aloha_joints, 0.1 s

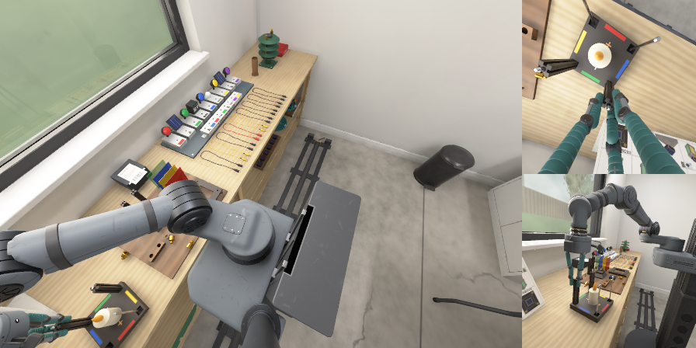R joints -9 -50 59 61 -20 71 -26, 463 438 133, 0 -1 -100, -91 41 0, 23. Torso joints 821. Base. Camera -31 107 840, 23 -48 -85, -90 -43 0
[-0.161, -0.870, 1.032, 1.065, -0.343, 1.238, -0.458, 0.18, 0.821, 0.000, 0.000, 0.000]

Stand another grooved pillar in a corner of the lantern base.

[-0.159, -0.872, 1.039, 1.066, -0.339, 1.228, -0.455, 0.00, 0.821, 0.000, 0.000, 0.000]
